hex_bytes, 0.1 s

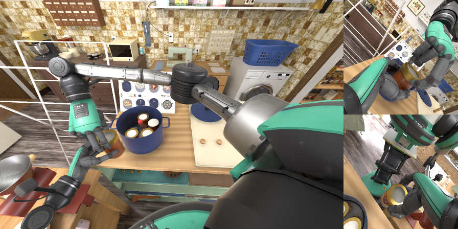R -222 324 232, 4 100 5, 36 3 -93, 61, tips 15 7 124, 23 84 125, 6 83 125, -10 43 56, -22 42 51. L -223 372 234, 77 13 62, 63 1 -78, 59, tips 15 -9 124, 21 -83 126, 4 -84 126, -13 -84 121, -28 -81 109. Base. Head -32 42. Camera 596, 1 68 73, 100 -1 0

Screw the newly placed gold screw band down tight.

7FE7FC7FE8018098718558008008008008008008008008008008008008008008008008008008008008009038127847C77FA84A7ED7FA82B7F3800800800800800800800800800800800
